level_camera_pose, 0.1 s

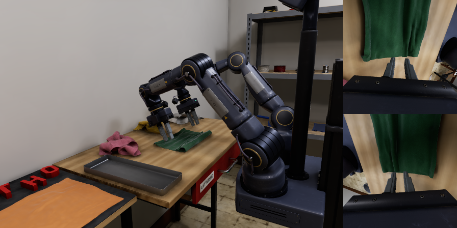R 112 364 1283, 36 91 -22, -78 42 46, 18. L -24 365 1065, 36 91 -22, 78 -42 -46, 23. Base. Camera 1219, -1 24 97, 100 3 0
R528591571536591478422542546018 L494591516536591478578458454023 B500500500

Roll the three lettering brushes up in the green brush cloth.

R524590573527595484418532549022 L491590519527595484582469452020
